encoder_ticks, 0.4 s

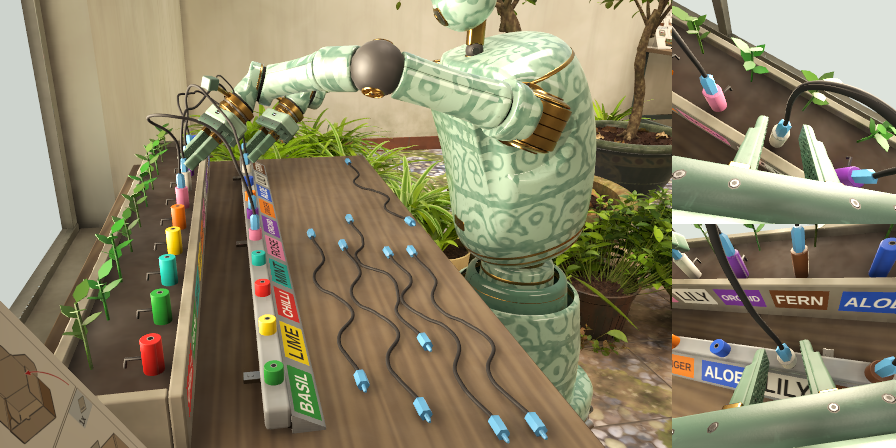R joints 108 46 -89 117 66 -71 83, 646 -121 74, 71 28 -64, 35 -94 -2, 36. L joints 130 5 -117 68 91 -82 115, 771 78 122, 72 25 -65, 34 -94 1, 36. Torso joints 138. Base. Camera 689 1225 437, -17 -91 -37, -98 18 1
3282,2567,1030,3383,2804,1238,2991,36,3530,2103,720,2823,3084,1114,3354,36,138,0,0,2048

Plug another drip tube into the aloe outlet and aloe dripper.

3315,2586,1039,3417,2858,1208,2984,36,3597,2144,728,2965,3133,1049,3425,36,138,0,0,2048
